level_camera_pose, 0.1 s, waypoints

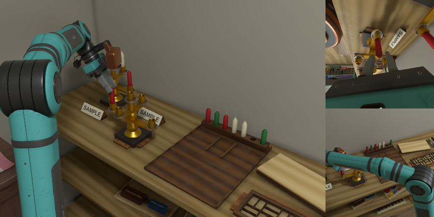R -205 594 1170, 48 87 -12, 23 1 97, 31. Camera 782, -1 51 86, 100 2 0
R449649542548587488523501597031

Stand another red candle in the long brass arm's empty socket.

R456641542550586487523501597031
